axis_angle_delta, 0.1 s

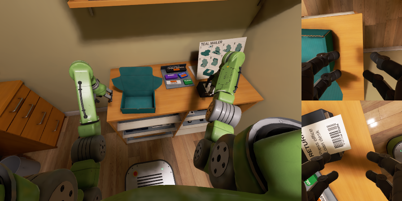R 529 -484 891, 5 0 -100, -94 33 -5, 60, tips 18 -43 147, 18 33 146, -18 33 146, -18 -33 146. L 532 209 934, 17 -2 -98, 11 99 0, 51, tips 18 38 147, 18 -28 147, -18 -26 147, -18 29 147. Base. Camera 104 -11 1483, 56 -8 -83, -15 -99 0

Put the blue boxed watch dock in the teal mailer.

right position: 0.3 -2.2 -0.3; rotation: -0.16 0.04 0.99 5.6; gripper: 6.5; thumb: 0.0 0.1 0.0; index: 0.0 1.0 0.1; middle: 0.0 1.0 0.1; ring: 0.0 -1.0 0.1
left position: 0.0 -0.1 0.0; gripper: 2.9; thumb: 0.0 -1.2 0.0; index: 0.0 1.2 0.0; middle: 0.0 0.5 0.0; ring: 0.0 -1.2 0.0
base: 0.0 0.0 0.0
